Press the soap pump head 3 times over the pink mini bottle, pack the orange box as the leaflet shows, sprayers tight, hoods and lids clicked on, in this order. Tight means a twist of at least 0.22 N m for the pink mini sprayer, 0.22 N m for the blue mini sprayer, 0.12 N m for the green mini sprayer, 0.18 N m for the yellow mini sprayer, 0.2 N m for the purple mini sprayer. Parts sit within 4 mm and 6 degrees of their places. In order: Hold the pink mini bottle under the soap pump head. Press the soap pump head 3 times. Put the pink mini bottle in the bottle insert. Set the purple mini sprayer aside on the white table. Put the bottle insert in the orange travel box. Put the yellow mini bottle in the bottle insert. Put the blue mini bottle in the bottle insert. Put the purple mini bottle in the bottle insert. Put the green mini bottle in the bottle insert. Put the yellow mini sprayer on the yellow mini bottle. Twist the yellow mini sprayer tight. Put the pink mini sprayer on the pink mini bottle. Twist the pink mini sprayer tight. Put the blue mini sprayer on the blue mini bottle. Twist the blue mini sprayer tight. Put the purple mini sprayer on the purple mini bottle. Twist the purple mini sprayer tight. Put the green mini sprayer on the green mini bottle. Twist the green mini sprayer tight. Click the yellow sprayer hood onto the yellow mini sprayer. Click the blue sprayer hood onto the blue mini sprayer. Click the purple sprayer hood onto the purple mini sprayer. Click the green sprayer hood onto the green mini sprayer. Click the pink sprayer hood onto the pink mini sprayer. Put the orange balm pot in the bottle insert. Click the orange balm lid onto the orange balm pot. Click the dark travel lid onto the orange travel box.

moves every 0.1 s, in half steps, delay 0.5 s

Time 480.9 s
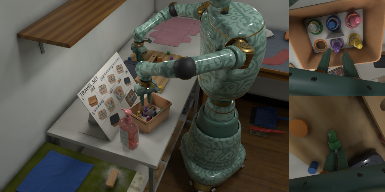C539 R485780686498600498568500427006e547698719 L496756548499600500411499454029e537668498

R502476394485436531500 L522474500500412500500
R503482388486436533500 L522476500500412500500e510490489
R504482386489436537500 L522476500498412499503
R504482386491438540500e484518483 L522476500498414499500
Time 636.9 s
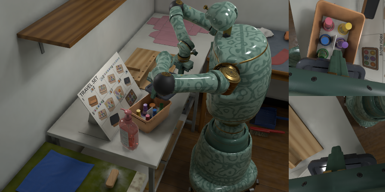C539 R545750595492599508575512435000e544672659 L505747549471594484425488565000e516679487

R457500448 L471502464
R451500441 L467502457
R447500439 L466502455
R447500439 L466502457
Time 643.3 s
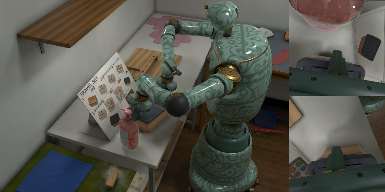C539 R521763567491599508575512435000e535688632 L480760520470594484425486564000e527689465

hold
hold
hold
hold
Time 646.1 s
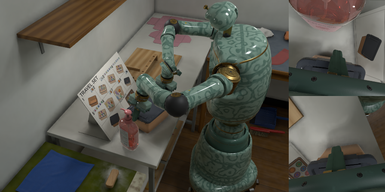C539 R521763567492599508575512435000e535688632 L480760520471594484425487564000e527689465

hold
hold
hold
hold
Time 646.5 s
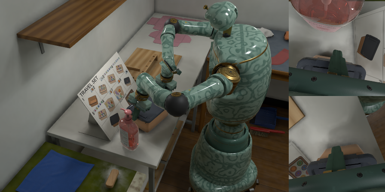C539 R521762567492599509575512435000e535687632 L481758520471594484425487564000e527688465

hold
hold
hold
hold
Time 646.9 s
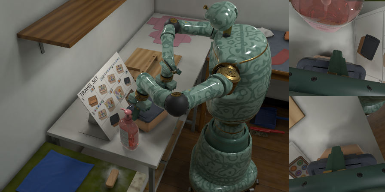C539 R521762567492599509575512435000e535687631 L481758520471594484425487564000e527688465

hold
hold
hold
R493496492
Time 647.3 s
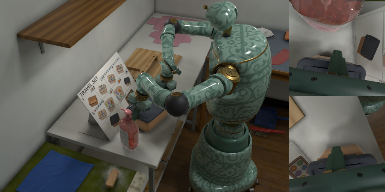C539 R521762567492599509575512435000e535687631 L481758520471594484425487564000e527688465

R493498492
R493500492 L510502512
R495502493 L512504512
R495502493 L513504511
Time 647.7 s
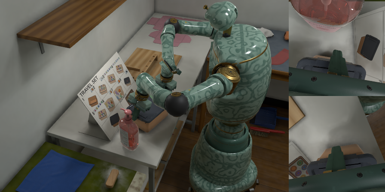C539 R521762567492599509575512435000e535687631 L480758520471594484425487564000e527688465

R494502490 L511504510
R494502490 L511504510
hold
hold
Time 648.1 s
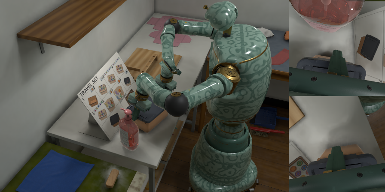C539 R521762567492599509575512435000e535687631 L480759520471594484425487564000e527688465

R495502493
R495500496 L509502509
R500500500 L506504505
R505500504 L504502502
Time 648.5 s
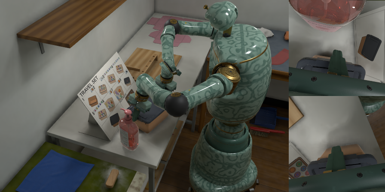C539 R521763567492599508575512435000e535688631 L480760520470594484425487564000e527689465

R508500511 L500502496
R510502512 L495500493
R508500511 L495498493
R505494507 L497492496
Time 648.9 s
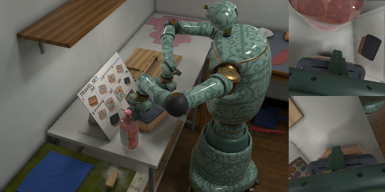C539 R521763567492599508575512435000e535688632 L480760520471594484425487565000e527689465

R503484504500500500514 L500484500500500500514
R502466501500500500509 L502470501500500500506
R500450500500500500522 L503458499500500500505
R500438500 L507446499
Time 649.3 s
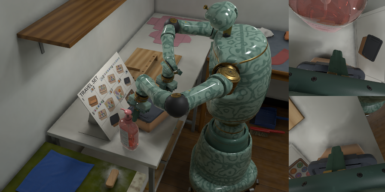C539 R522763568491599508575512435000e535687633 L480760519472595485425488565000e527689465

R500428500500500500522 L512440497498500499520
R502420501 L525436494
R503416499 L532436493500500500516
R500424500 L537436492
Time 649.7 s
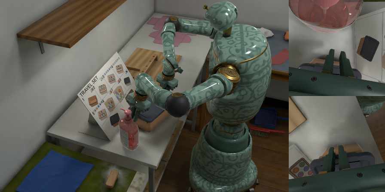C539 R523760569491599508575512435008e536684634 L480757519472595485425488565008e528688464

R500436500 L540436491
R500454500 L537442492
R502470501 L532452493
R500484500 L524466496
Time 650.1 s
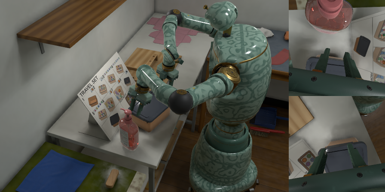C539 R523744569491599507575512435050e538674636 L483744518472595485425488565034e531682462

R500496500 L514478498
L507490499
L503496499
hold
